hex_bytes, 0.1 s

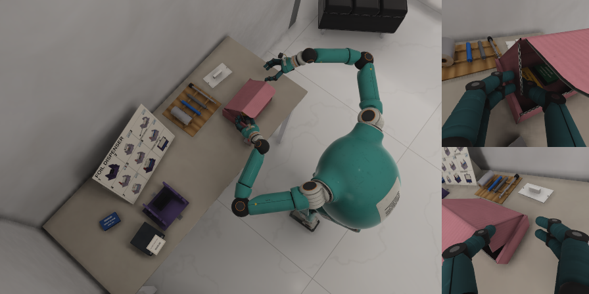R 208 1811 1037, -81 58 -7, 7 21 97, 64, tips 0 -41 146, 12 40 147, -12 40 146. L 69 1866 805, -39 43 81, 90 -1 44, 0, tips 0 9 145, 12 -9 146, -12 -5 146. Base. Camera 1981, -2 94 33, 100 2 0

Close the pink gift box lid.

8967BD90C8D57688487C8800800800800800800800800800800800800800800800FFF800800800800800800800800800800800800
